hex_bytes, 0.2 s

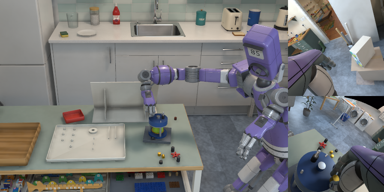R 54 1017 1707, 0 100 0, 24 0 -97, 9, tips 15 35 124, 23 59 125, 6 59 125, -10 43 56. L 413 772 1051, 0 100 0, 83 0 56, 96, tips 15 12 123, 21 -106 124, 4 -106 125, -13 -107 122. Base. Camera 1169, 1 47 88, 100 -2 0

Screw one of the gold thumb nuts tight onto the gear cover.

7F5810818800800800FFF800800800800800800800800800800800800800800800800800800000800800800800800800800800800800800800800800800
